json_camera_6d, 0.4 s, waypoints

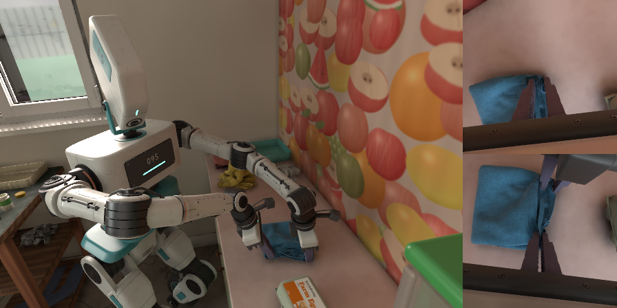R 128 323 881, 47 74 48, -1 55 -84, 6. L 249 325 872, 24 77 59, 0 61 -79, 19. Base. Camera 701, -8 -90 -43
{"right": {"position": [0.128, 0.323, 0.881], "rotation": [0.885, -0.385, -0.262, -0.008, 0.550, -0.835], "gripper": 0.006}, "left": {"position": [0.249, 0.325, 0.872], "rotation": [0.971, -0.189, -0.145, -0.001, 0.607, -0.795], "gripper": 0.019}, "base": [0.000, 0.000, 0.000]}

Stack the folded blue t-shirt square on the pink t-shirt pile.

{"right": {"position": [0.129, 0.324, 0.881], "rotation": [0.885, -0.384, -0.262, -0.008, 0.550, -0.835], "gripper": 0.005}, "left": {"position": [0.251, 0.326, 0.879], "rotation": [0.972, -0.185, -0.141, -0.001, 0.604, -0.797], "gripper": 0.005}, "base": [0.000, 0.000, 0.000]}
